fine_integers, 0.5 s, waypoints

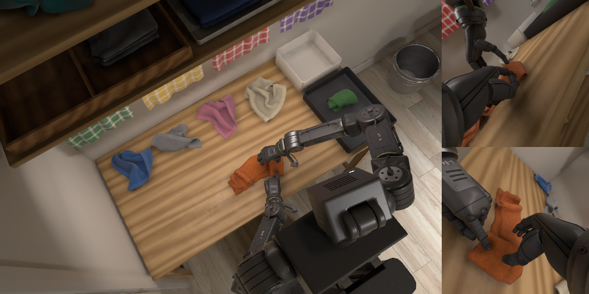R 436 -86 852, -3 -5 -100, 46 89 -6, 50, tips 12 8 104, 18 71 106, 3 71 105, -11 71 102, -23 73 92. L 358 -59 800, 32 -19 -93, -80 47 -37, 0, tips 28 -65 79, 25 -92 102, 5 -34 54, -8 -32 49, -19 -32 46. Base. Camera 57 228 2288, 36 -11 -93, -51 -85 -10
43603,-8550,85206,-7406,-30397,925,5046,1216,767,10442,1781,7056,10566,335,7090,10536,-1077,7115,10235,-2350,7332,9189,35802,-5858,80013,-14545,25257,-4856,0,2760,-6520,7900,2451,-9247,10226,488,-3371,5409,-820,-3185,4930,-1869,-3168,4552,0,0,0

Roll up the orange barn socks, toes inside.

41903,-11289,87130,-7195,-30849,-1955,5247,1226,644,10437,1778,7128,10563,339,7161,10535,-1074,7186,10232,-2329,7344,9187,35808,-5856,80011,-14548,25256,-4852,0,2758,-6515,7896,2456,-9247,10227,485,-3372,5400,-817,-3173,4944,-1861,-3169,4547,-9,-8,-1
